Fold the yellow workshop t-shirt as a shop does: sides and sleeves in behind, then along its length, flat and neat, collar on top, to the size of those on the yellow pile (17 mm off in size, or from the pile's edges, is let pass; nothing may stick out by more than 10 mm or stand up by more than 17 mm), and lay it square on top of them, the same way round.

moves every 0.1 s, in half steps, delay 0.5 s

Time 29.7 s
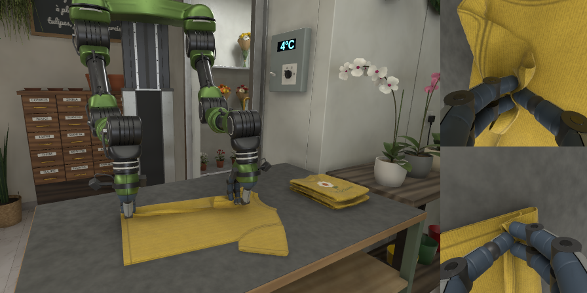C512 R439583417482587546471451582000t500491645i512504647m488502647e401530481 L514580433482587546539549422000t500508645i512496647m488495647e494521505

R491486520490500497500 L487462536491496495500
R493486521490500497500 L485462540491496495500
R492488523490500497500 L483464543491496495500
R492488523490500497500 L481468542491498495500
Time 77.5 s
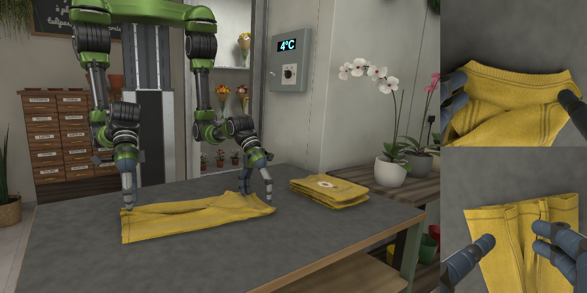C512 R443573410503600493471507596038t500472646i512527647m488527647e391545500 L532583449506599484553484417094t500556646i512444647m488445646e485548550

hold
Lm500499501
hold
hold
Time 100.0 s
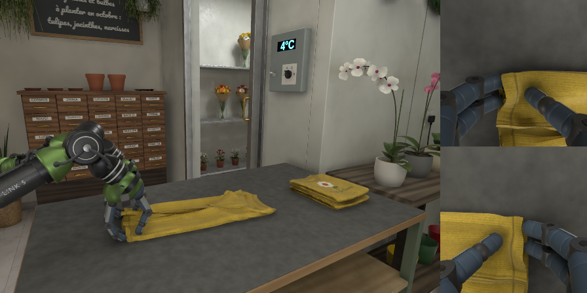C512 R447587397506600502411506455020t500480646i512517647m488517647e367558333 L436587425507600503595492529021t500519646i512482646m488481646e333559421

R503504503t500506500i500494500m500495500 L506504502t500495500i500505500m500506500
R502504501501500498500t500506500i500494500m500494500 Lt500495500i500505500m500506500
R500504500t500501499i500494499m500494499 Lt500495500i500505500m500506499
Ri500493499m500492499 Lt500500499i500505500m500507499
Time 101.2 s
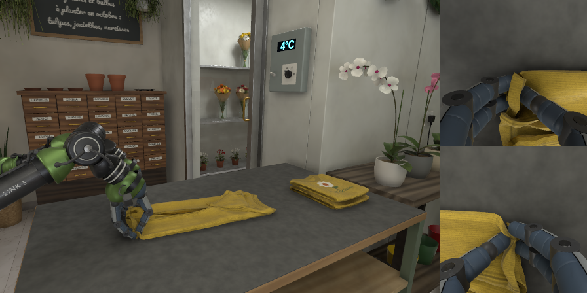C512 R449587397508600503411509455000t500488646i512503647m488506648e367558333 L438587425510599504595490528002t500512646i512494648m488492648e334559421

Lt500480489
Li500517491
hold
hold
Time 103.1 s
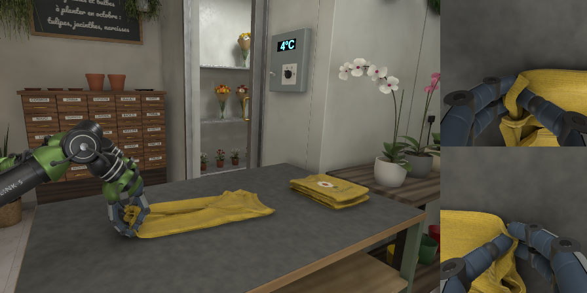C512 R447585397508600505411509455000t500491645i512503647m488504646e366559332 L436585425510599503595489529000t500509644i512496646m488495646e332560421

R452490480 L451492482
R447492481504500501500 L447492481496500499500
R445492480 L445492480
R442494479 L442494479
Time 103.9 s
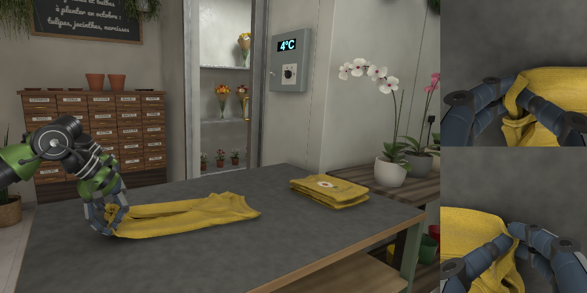C512 R435581392507599508411510455000t500491645i512503647m488504646e357560325 L424582420512599500595489529000t500509644i512496646m488495646e321561421

R434496477 L436496477
R434496477 L434496477496500499500
R434496477504500501500 L434496477
R438496476 L436496477
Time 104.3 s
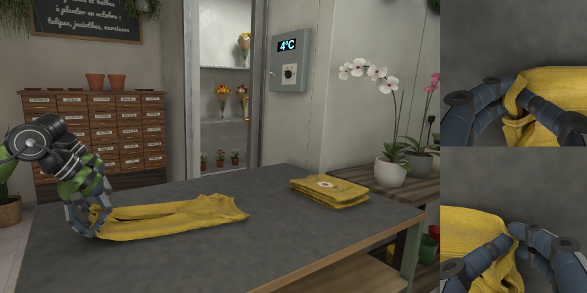C512 R426581389507599509411510455000t500491645i512503647m488504646e351561319 L415581417512599498595489529000t500509644i512496646m488495646e313561422

R442496477 L442496479498502499500
R447496481502498501500 L447496481
R455498483 L455496483498502499500
R463498486 L463498486497500501500
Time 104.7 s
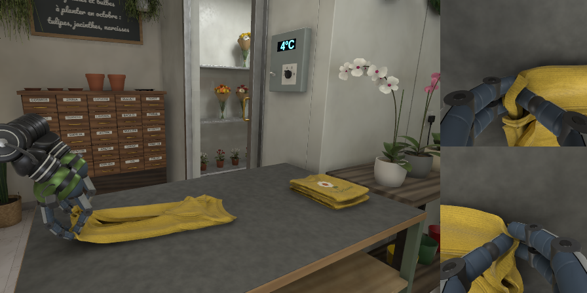C512 R416580385507599511411511455000t500491645i512503647m488504646e345561312 L405580413513599497595489529000t500509644i512496646m488495646e303560424

R470498488502500501500 L470498488
R477498493 L479500493
R485498495 L485498495498500499500
L490500497
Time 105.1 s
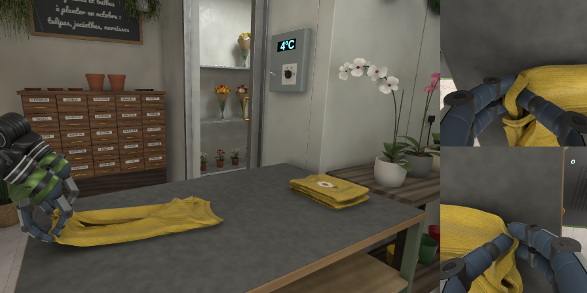C512 R407580382506599513411511456000t500491645i512503647m488504646e339560304 L396580410513599496595488529000t500509644i512496646m488495646e294559427

hold
hold
hold
hold
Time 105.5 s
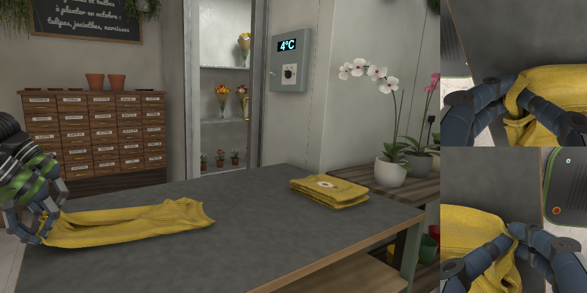C512 R402579380506599513411511455000t500491645i512503647m488504646e337558299 L391579408513599495595489529000t500509644i512496646m488495646e290558429

R500498500 L502496501
R504496501 L504494501
R510490503499500502500 L511488504
R517484505 L517484505
R526478510 L524478510499500502500
R532472512499500502500 L532472512499500504500
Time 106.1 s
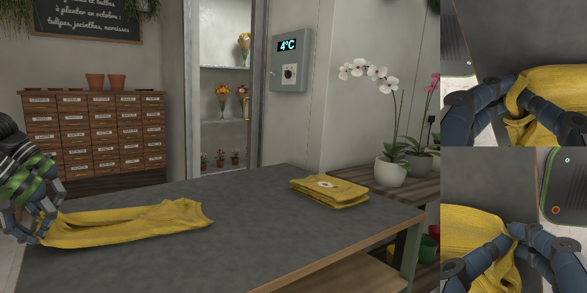C512 R401579380506599514411511455000t500491645i512503647m488504646e336558298 L390580407513599494595489529000t500509644i512496646m488495646e289557430

R539464515499502504500 L539464515499498504500
R545456517498502506500 L545458517498498506500
R551452518 L549452518
R553448519496500505500 L553450519498500506500
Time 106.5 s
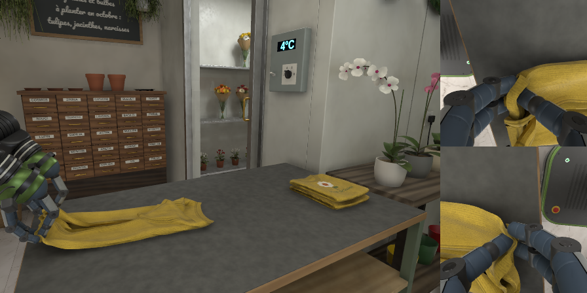C512 R402578380505599513411511455000t500491645i512503647m488504646e337559300 L391578408513599494595489529000t500509644i512496646m488495646e291558429

R553448519496500505500 L553448519498500506500
R551446518 L552446521
R549448518498502506500 L551448518498498506500
R549448518 L549448518
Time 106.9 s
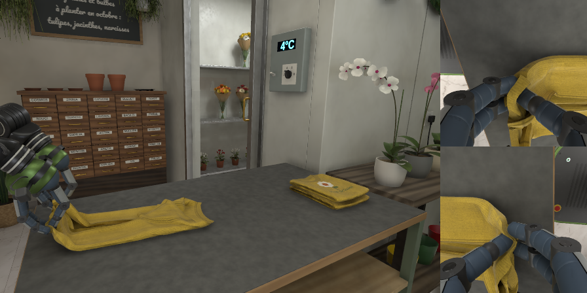C512 R408573382504599513411509456000t500491645i512503647m488504646e342560308 L397573410511599493595491529000t500509644i512496646m488495646e299560425

R549448518498502506500 L547448517498498506500
R549450518 L547450517
R547452517498502506500 L547452517498498506500
R548456515 L547456517
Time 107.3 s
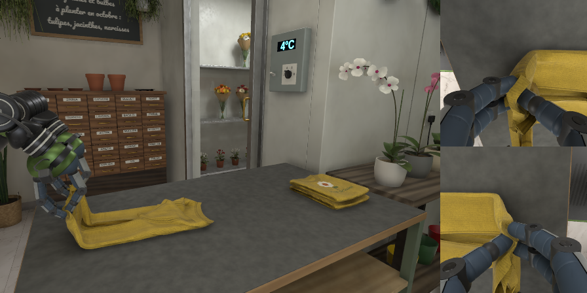C512 R416566385501599511410506456000t500491645i512503647m488504646e352561320 L405566413508599492595494530000t500509644i512496646m488495646e314561422

R546458515498500506500 L547458517498498506500
R546460515498500506500 L547460517
R546462515 L545464517498500506500
R545466517499502504500 L546466515498500506500
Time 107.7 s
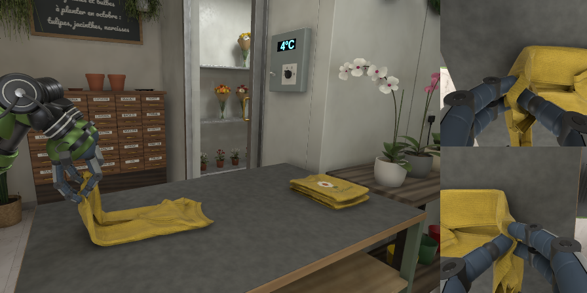C512 R424558388498599510410503457000t500491645i512503647m488504646e362559330 L413558416506599491595497531000t500509644i512496646m488495646e329560421

R543472516496502505500 L543472516
R541476515 L541476515499498504500
R538482512499500504500 L537482514499498504500
R534486511499500504500 L534484513
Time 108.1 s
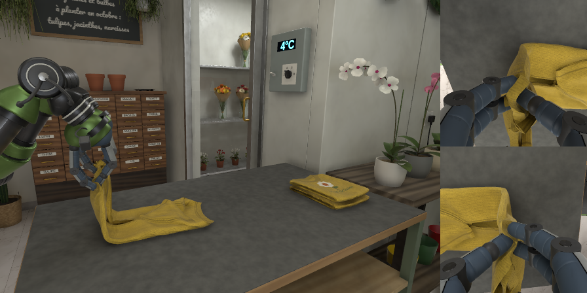C512 R431551391495599509410499457000t500491645i512503647m488504646e372556337 L421551419503599490595500532000t500509644i512496646m488495646e342557421

R529490509 L527490509499500504500
R523492507499502502500 L521492507
R515496505 L515496505
R510498503 L510496503
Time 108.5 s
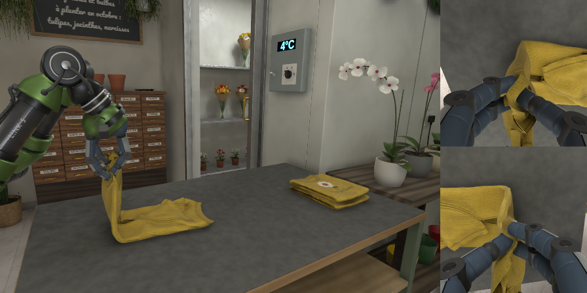C512 R439547394492599508409496458000t500491645i512503647m488504646e380552343 L428547421500599489595504532000t500509644i512496646m488495646e352553422

R504498501500500500500
hold
L500500500
hold
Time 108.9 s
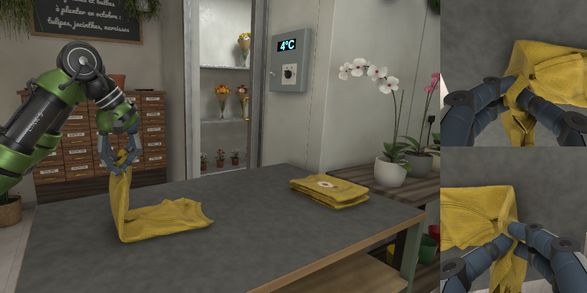C512 R444545395490599507409494458000t500491645i512503647m488504646e386549346 L433545423498599488595506532000t500509644i512496646m488495646e358550423

hold
hold
hold
R500498500 L500498500
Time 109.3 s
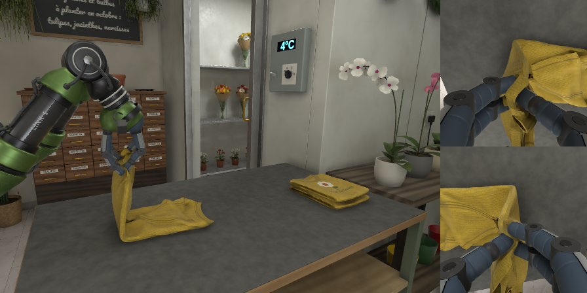C512 R445545396490599507409494458000t500491645i512503647m488504646e386549346 L434545424498599488595506532000t500509644i512496646m488495646e358550423

R502500501499500502500 L502498501497498501500
R508500502 L508498502
R513500504 L513500504
R520502509499500502500 L521502507499500502500
R526504510499500504500 L526504510499500504500
R534508513499502504500 L534508513
R540512513498502506500 L539510515499500504500
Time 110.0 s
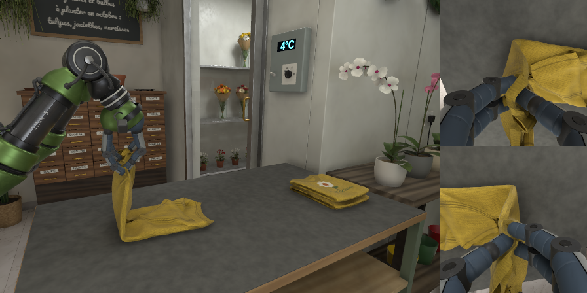C512 R446545396490599507409494458000t500491645i512503647m488504647e386549346 L435545424497599488594507532000t500509644i512496646m488495646e359550423

R546514515 L546514515499500504500
R548518515498502506500 L548518515498498506500
R550522516 L549524518498498506500
R549526518496502505500 L549526518498498506500
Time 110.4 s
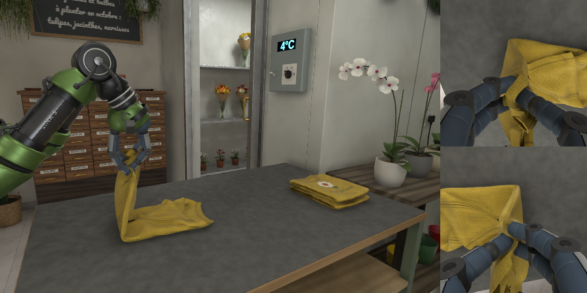C512 R449545397488599507410492458000t500491645i512503647m488504647e388547347 L438546425496599487594508533000t500508644i512496646m488495646e361549424

R549530518496500505500 L549530518498498506500
R549532518496500505500 L549530518
R550534516498500506500 L547534517498498506500
R548536515499502504500 L548534515
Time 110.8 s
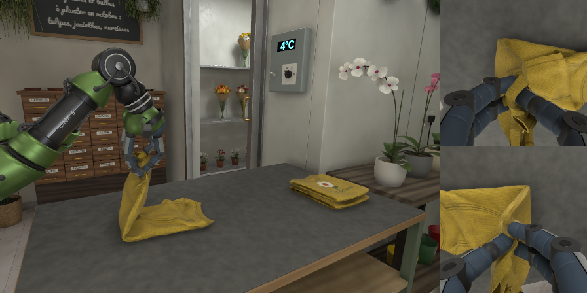C512 R456548400485599506409489459000t500491645i512503647m488504647e393544349 L445548427493599486594511533000t500508644i512496646m488495646e365546425

R548538515499502504500 L546538515498500506500
R546540515499502504500 L545540517499500504500
R545540517499502504500 L545542517498498506500
R543542516498502506500 L545542517
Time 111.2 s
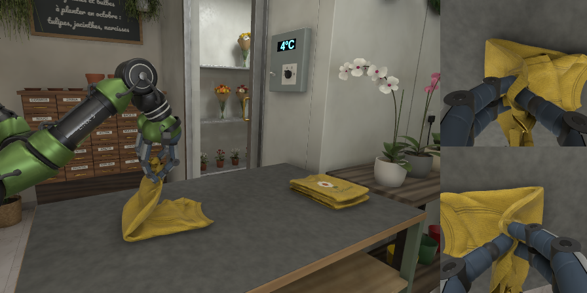C512 R464553403482598504410485460000t500491645i512503647m488504647e397541351 L453553431490598485593515534000t500508644i512496646m488495646e370543426

R541542515 L544544514498498506500
R540544513498500506500 L540544513
R538542512499500504500 L537544514498500506500
R536542512498500506500 L536540513
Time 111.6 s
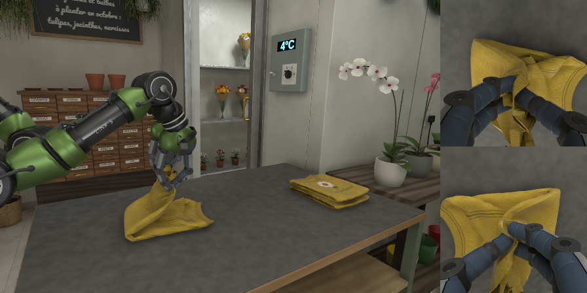C512 R473560406479598503410481461000t500491645i512503647m488504647e402536353 L461560434486598484592519534000t500508644i512496646m488495646e375539428

R532538510499502504500 L532538512497498503500
R527534509499502504500 L527532509497498503500
R521528507 L519528506
R515520505 L515520505
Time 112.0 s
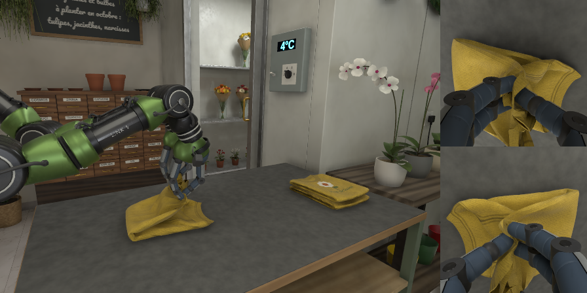C512 R478566408476597502410478461000t500491645i512503647m488504647e406533354 L467566436483597483591522534000t500508643i512496646m488495646e378536429

R510514503498500499500 L510514503
R506508502 L506508502500500500500
L504504501
R500500500500500500500
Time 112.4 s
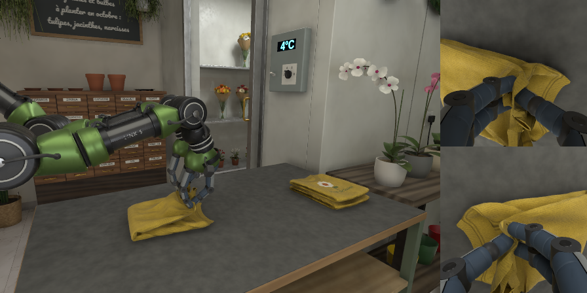C512 R484573410473596501411475462000t500491645i512503647m488504647e411527356 L473573438481596481591525534000t500508643i512496646m488495646e383531431

hold
hold
hold
hold
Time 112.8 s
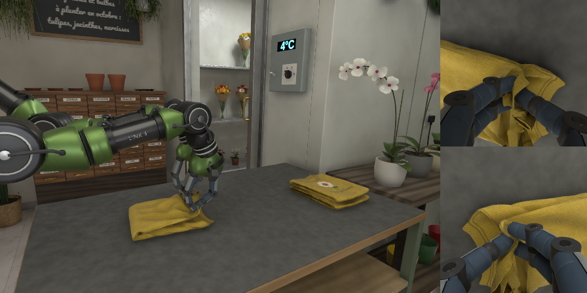C512 R486575410473596500411475463000t500491645i512503647m488504647e412525357 L475575438480596481590525534000t500508643i512496646m488495646e384530431

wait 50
R498500499 L498500499
R500502500 L498502499
R500506500501500498500 L500506500503500499500
R502510501501500496500 L502510501503500497500
R502514501502500494500 L504514501504500495500
R504516501502500492500 L504514501502500492500
R504516501504500493500 L504516501502500492500
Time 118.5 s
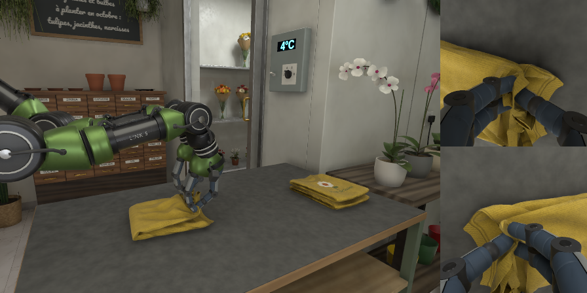C512 R486575410473596500411475463000t500491645i512503647m488504647e412524357 L475575438480596481590525534000t500508643i512496646m488495646e385529431

R504516501504500493500 L501516503502500492500
R502516501504500493500 L501516503502500492500
R502516501502500492500 L502516501
R500512500 L502512501502500494500
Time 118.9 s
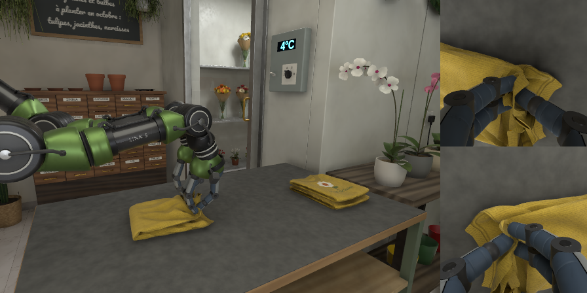C512 R486577411474597500410476462000t500491645i512503647m488504647e412525357 L475577438481597482591524534000t500508643i512496646m488495646e384529431

R500508500 L500508500
R498504499501500498500
L498502499
hold
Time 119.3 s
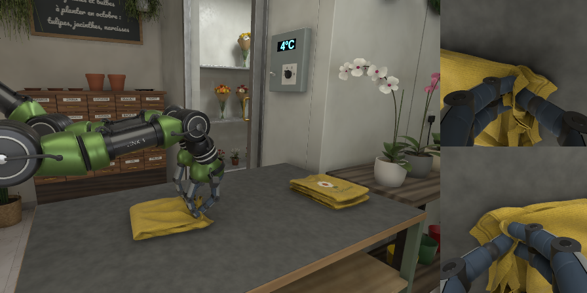C512 R487579411478597502410480462000t500491645i512503647m488504647e411527356 L476580439485597483592520535000t500508643i512496646m488495646e383531431

hold
hold
hold
hold
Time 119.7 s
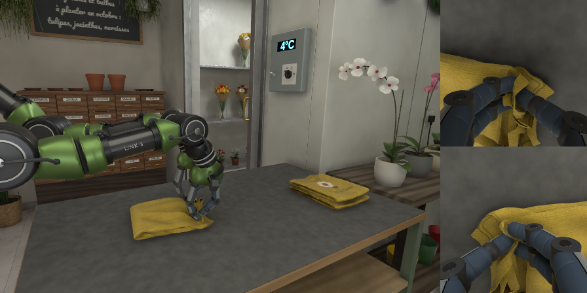C512 R488581411480598503409482462000t500491645i512503647m488504647e410528356 L477582439487598484592518535000t500508643i512496646m488495646e382532431

hold
R500498500501500498500t500519490i500486492m500486492 L500498500501500496500t500484492i500513493m500515493
R504498501502500494500t500503496i500502497m500501497 L504498501502500494500t500499498i500498498m500500498
R506498502502500492500t500485500i500520500m500518500 L506498502502500492500t500515501i500481500m500482500
R506498502502500492500t500478502i500524501m500524501 L506498502502500492500t500522502i500476501m500477500
R506498502502500492500t500479502i500523501m500522501 L504498501504500493500t500521502i500476501m500477500
R506498502502500492500t500490501i500512500m500512500 L506498502504500493500t500510501i500488500m500488500
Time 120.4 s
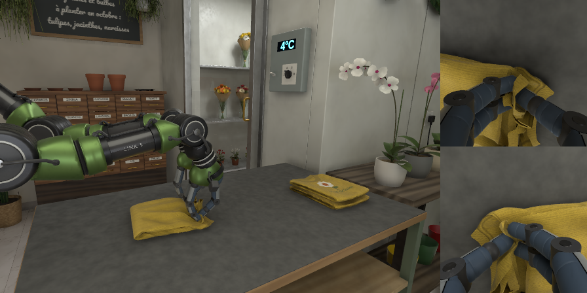C512 R488582411480598503409483462000t500491645i512503647m488504647e410528356 L477582439487598484592518535000t500508643i512496646m488495646e382532431

R506498502504500493500i500505500m500504500 L506498502502500492500m500496500
R506498502504500493500 L506498502502500492500
R506498502504500493500 L505498504502500492500
R506498502502500492500 L505498504502500492500
